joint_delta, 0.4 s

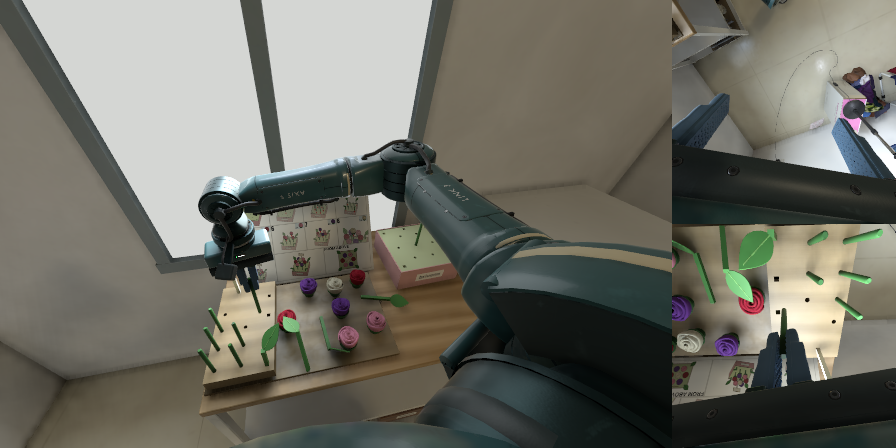R joints 90 29 -96 96 -91 84 -100, 469 -92 190, 1 0 -100, 22 98 0, 7. L joints 126 87 -93 133 115 -112 79, 268 337 359, 0 -1 -100, -48 88 -1, 110. Torso joints 413. Base. Head -36 37. Camera 100 -50 595, 65 -46 -60, -58 -81 0

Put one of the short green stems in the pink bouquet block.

R513681506639503516602493 L500500500500500500501500 B500500500
